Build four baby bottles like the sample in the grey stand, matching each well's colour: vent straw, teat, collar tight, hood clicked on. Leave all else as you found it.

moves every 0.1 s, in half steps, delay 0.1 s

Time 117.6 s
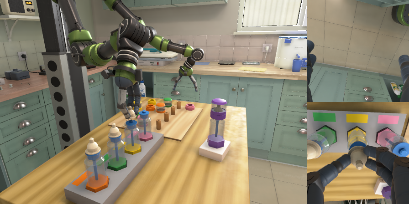C519 R484558395501600504530495595018t500482645i512517647m488518647e430521470 L553591576500600500403500526126t500575645i512426647m488426647e492505593

R497522504
R499518503
R499512503
R499506503t500508498i500492498
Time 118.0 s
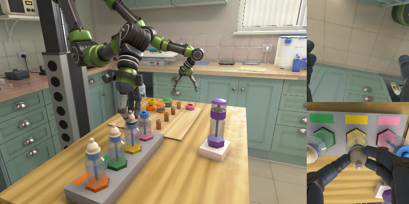C519 R484562395501600506531494595019t500481645i512517647m488517647e430521470 L553591576500600500403500526126t500575645i512426647m488426647e492505593

hold
hold
hold
Rt500507498i500496499m500496499
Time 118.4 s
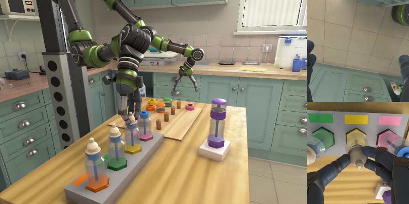C519 R485562395501600506530494595017t500481645i512515646m488516646e430521471 L553591576500600500403500526126t500575645i512426647m488426647e492505593

R498498501t500502500i500499500m500499500
R498496501t500499500i500501500m500501500
R498494501t500498500i500502500m500502500
R498486501t500497500i500503500m500503500
R497474504t500496500i500504500m500504500
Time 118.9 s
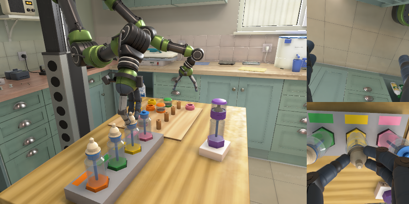C519 R485562395501600506531494595021t500479645i512517647m488518646e430521470 L553591576500600500403500526126t500575645i512426647m488426647e492505593

R497456506498498501500t500495500i500507500m500505500
R496442513t500497500m500505500
R493440526500494500500
R491450543500492500500
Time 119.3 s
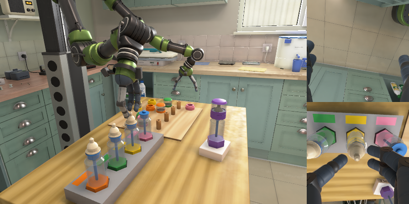C519 R484555396501600505530495595031t500475646i512523647m488523647e431521470 L553591576500600500403500526126t500575645i512426647m488426647e492505593

R487472563498488501500
R482494579498484501500
R479520594498480501500
R476540607498478501500t500499500i500501500m500501500
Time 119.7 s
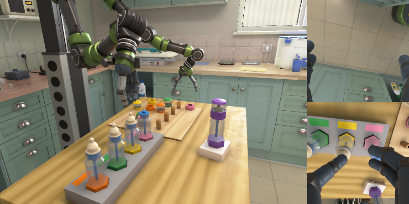C519 R482552409500600504521496598032t500475646i512524647m488524647e426525479 L553591576500600500403500526126t500575645i512426647m488426647e492505593

R476556609497476499500
R476564611497476499500
R476570609497474499500
R475572608497474499500
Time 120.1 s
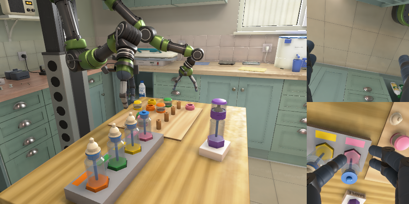C519 R478562427499600502507498600034t500474646i512525647m488525647e413531493 L553591576500600500403500526126t500575645i512426647m488426647e492505593

R475574605497472499500
R476572602499472498500
R478568592499474498500
R480560580499476498500
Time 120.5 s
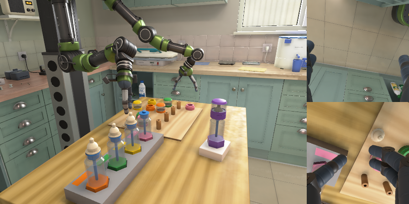C519 R475573442499600500492500600034t500474646i512525647m488525647e402532502 L553591576500600500403500526126t500575645i512426647m488426647e492505593

R485550562499482498500
R489538544500486500500
R492524524
hold
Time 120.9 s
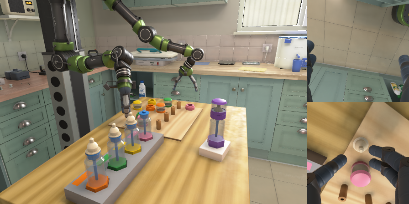C519 R472582453500600500481500598034t500474646i512525647m488525647e391532507 L553591576500600500403500526126t500575645i512426647m488426647e492505593

hold
hold
hold
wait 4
R500508500
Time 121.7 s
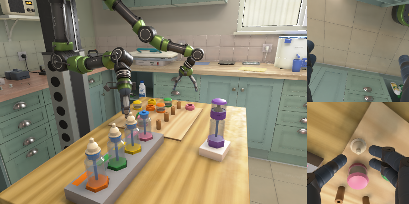C519 R472582453500600500481500598034t500474646i512525647m488525647e391532507 L553591576500600500403500526126t500575645i512426647m488426647e492505593

R500518500
R500530500
R500538500
R498540501
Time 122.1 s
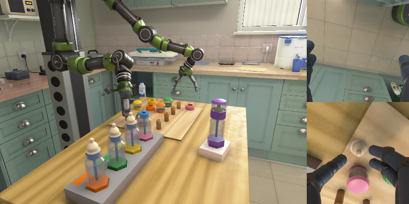C519 R473586453500600500481500598034t500474646i512525647m488525647e391532507 L553591576500600500403500526126t500575645i512426647m488426647e492505593

R498536501
R497530499
R497522499t500504500i500495500m500496500
R497514499t500505500m500495500
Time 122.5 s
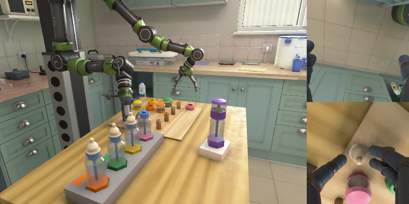C519 R473592453500600500481500598034t500474646i512525647m488525647e391532507 L553591576500600500403500526126t500575645i512426647m488426647e492505593

R498508501t500505500i500495500m500495500
Rt500505500i500495500m500495500
Rt500505500i500495500m500495500
Rt500505500i500495500m500495500
